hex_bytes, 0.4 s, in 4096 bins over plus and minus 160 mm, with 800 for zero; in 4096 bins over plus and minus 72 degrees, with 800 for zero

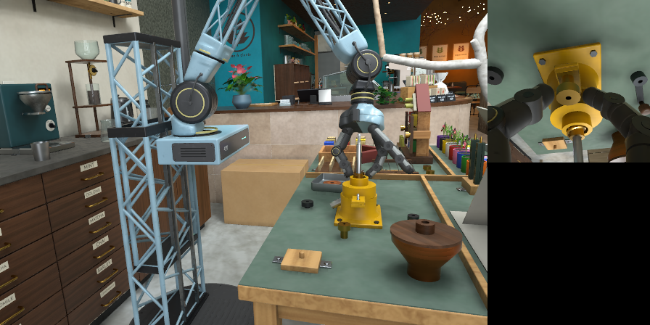R 295 243 941, -12 95 -29, 86 -4 -51, 31, tips 0 -29 175, 30 118 163, 0 26 178, -30 119 162. Camera 349, -1 21 98, 100 6 0

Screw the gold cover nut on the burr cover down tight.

7FF7FF80080F7FD82EDB18008187FC8008008008007B87F5800800800
